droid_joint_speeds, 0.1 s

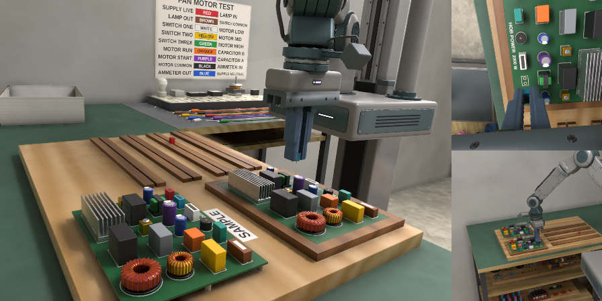R joints -29 45 21 96 -22 43 -38, 452 376 79, 0 -1 -100, 99 14 0, 7. Torso joints 538. Camera 784 785 216, -45 -86 -26, -89 45 6

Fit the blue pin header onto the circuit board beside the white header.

[0.00, 0.01, 0.00, -0.01, 0.00, 0.00, 0.00, 1.00, 0.000]
